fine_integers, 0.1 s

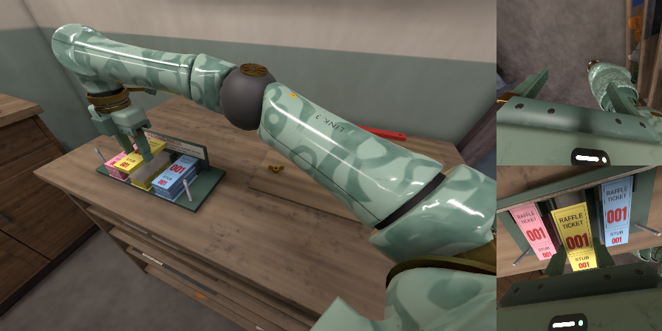R 652 -53 102, -1 -1 -100, -87 -48 2, 49. L 320 404 58, 0 0 -100, 0 -100 0, 110. Base. Head -37 41. Camera 200 -49 385, 60 -45 -66, -60 -80 0
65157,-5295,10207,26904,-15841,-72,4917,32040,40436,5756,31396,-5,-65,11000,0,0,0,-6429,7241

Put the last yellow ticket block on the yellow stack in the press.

65486,-5746,8640,26961,-15882,14,4324,31992,40357,5819,31393,-3,-57,11000,-4,-10,3,-6425,7241
